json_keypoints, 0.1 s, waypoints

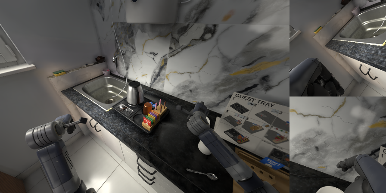R 593 -296 1001, 55 -10 -83, 62 -61 49, 96, tips 15 -12 123, 24 104 125, 6 105 125, -10 40 66, -22 39 59. L 442 394 1007, 21 13 -97, -83 -50 -25, 0, tips 21 -44 80, 17 -48 125, 6 -44 74, -10 -40 66, -22 -39 60. Base. Camera 120 2 1473, 80 2 -61, 3 -100 0
{"right": {"points": [527.1, -283.3, 1100.2, 557.2, -260.3, 972.4, 629.3, -331.1, 1029.3], "thumb": [14.8, -11.5, 123.0], "index": [24.0, 103.7, 125.0], "middle": [6.4, 104.9, 125.0], "ring": [-10.0, 39.9, 65.8], "little": [-21.7, 39.0, 59.4]}, "left": {"points": [416.8, 379.2, 1122.9, 434.0, 389.4, 1004.1, 450.6, 399.5, 1009.1], "thumb": [20.6, -44.4, 80.0], "index": [17.2, -47.9, 124.5], "middle": [5.8, -43.6, 74.3], "ring": [-10.3, -40.5, 66.4], "little": [-22.2, -38.7, 59.7]}, "base": [0.0, 0.0, 0.000]}

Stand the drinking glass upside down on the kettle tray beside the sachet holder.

{"right": {"points": [479.9, -344.0, 1095.9, 523.7, -322.5, 971.9, 575.0, -409.3, 1029.2], "thumb": [14.8, -11.6, 123.7], "index": [24.1, 104.7, 124.7], "middle": [6.3, 105.8, 124.8], "ring": [-10.0, 39.9, 65.7], "little": [-21.4, 38.9, 59.5]}, "left": {"points": [416.8, 379.8, 1122.2, 434.3, 390.3, 1003.5, 450.8, 400.4, 1008.5], "thumb": [21.1, -44.2, 80.3], "index": [17.5, -48.2, 124.6], "ring": [-10.3, -40.4, 66.7], "little": [-22.1, -38.6, 59.6]}, "base": [0.2, 0.1, 0.000]}
